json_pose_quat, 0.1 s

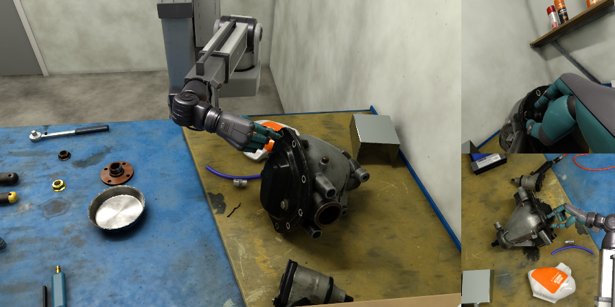R 66 -671 1137, 91 8 -40, 23 -91 34, 9, tips 15 28 122, 15 68 123, 7 36 87, -9 31 78, -18 32 70. Camera -97 -1334 1703, 6 73 -69, 100 -8 0
{"arm": {"position": [0.066, -0.671, 1.137], "rotation": [0.077, 0.813, 0.193, 0.544], "gripper": 0.009, "thumb": [0.015, 0.028, 0.122], "index": [0.015, 0.068, 0.123], "middle": [0.007, 0.036, 0.087], "ring": [-0.009, 0.031, 0.078], "little": [-0.018, 0.032, 0.070]}}

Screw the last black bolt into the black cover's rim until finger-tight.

{"arm": {"position": [0.066, -0.671, 1.135], "rotation": [0.062, 0.771, 0.202, 0.601], "ring": [-0.009, 0.031, 0.077], "little": [-0.018, 0.033, 0.070]}}
